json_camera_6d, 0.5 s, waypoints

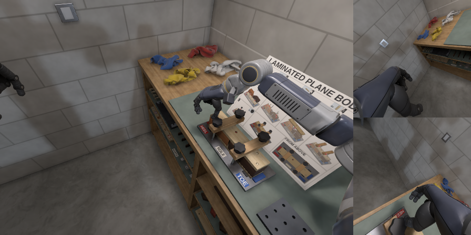R 116 -16 642, 1 70 72, -82 -40 40, 44, tips 15 20 124, 23 79 125, 6 79 125, -10 41 64, -22 40 58. L -382 -35 380, 0 69 72, 0 72 -69, 44, tips 15 -6 124, 15 -87 125, 6 -44 74, -10 -40 66, -21 -39 59. Base. Head 0 46. Camera 591, 0 -69 -72
{"right": {"position": [0.116, -0.016, 0.642], "rotation": [-0.567, 0.593, -0.572, -0.824, -0.402, 0.399], "gripper": 0.044, "thumb": [0.015, 0.020, 0.124], "index": [0.023, 0.079, 0.125], "middle": [0.006, 0.079, 0.125], "ring": [-0.010, 0.041, 0.064], "little": [-0.022, 0.040, 0.058]}, "left": {"position": [-0.382, -0.035, 0.380], "rotation": [1.000, -0.001, 0.000, 0.000, 0.723, -0.691], "gripper": 0.044, "thumb": [0.015, -0.006, 0.124], "index": [0.015, -0.087, 0.125], "middle": [0.006, -0.044, 0.074], "ring": [-0.010, -0.040, 0.066], "little": [-0.021, -0.039, 0.059]}, "base": [0.000, 0.000, 0.000], "head": [-0.001, 0.802]}

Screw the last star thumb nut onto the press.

{"right": {"position": [0.135, 0.016, 0.614], "rotation": [0.286, 0.690, -0.665, -0.958, 0.205, -0.200], "gripper": 0.053, "thumb": [0.013, 0.012, 0.124], "index": [0.024, 0.079, 0.125], "middle": [0.006, 0.079, 0.125], "ring": [-0.010, 0.040, 0.066], "little": [-0.021, 0.039, 0.059]}, "left": {"position": [-0.381, -0.035, 0.378], "rotation": [1.000, -0.005, -0.005, 0.000, 0.719, -0.695], "gripper": 0.045, "thumb": [0.015, -0.006, 0.124], "index": [0.015, -0.087, 0.126], "middle": [0.006, -0.044, 0.074], "ring": [-0.010, -0.040, 0.065], "little": [-0.021, -0.039, 0.059]}, "base": [0.000, 0.000, -0.001], "head": [-0.002, 0.802]}
